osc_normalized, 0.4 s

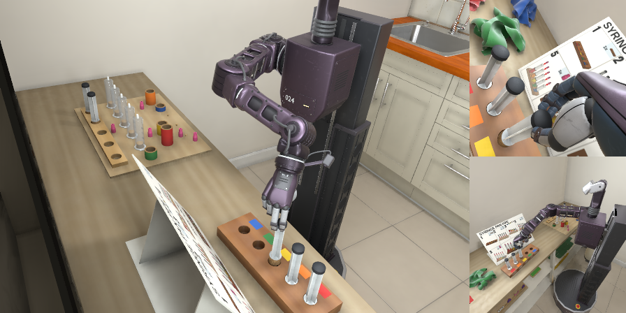R 500 245 164, 0 2 -100, 94 35 1, 20, tips 13 22 104, 20 55 105, 5 56 105, -9 35 47, -18 35 43. Base. Camera 1055 584 765, -62 -55 -56, -69 72 6

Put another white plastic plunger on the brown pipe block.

[0.000, -0.002, -0.043, 0.000, 0.000, 0.000, 0.86, 0.000, 0.000, 0.000, 0.000, 0.000, 0.000, 0.000, 0.000, 0.000, 0.000, 0.000, 0.000, 0.000, 0.000, 0.000, 0.000, 0.000, 0.000]
